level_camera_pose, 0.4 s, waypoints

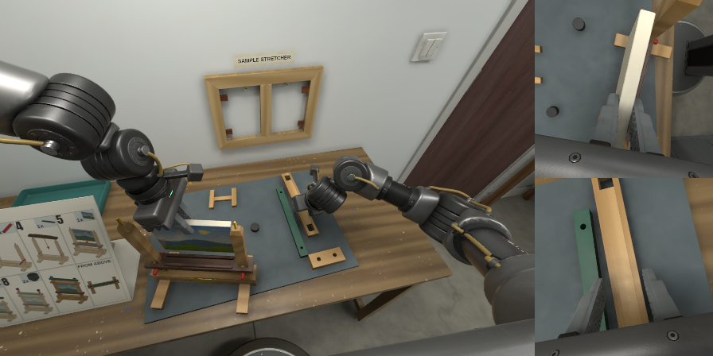R 119 637 449, -14 87 48, 96 0 28, 43. L -171 439 255, 26 97 -1, -4 0 -100, 14. Base. Camera 696, 0 75 66, 100 0 0
R530659362486587548596500528043 L457610314526597499496500400014 B500500500

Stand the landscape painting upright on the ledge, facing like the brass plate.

L456612308526596499496500400010
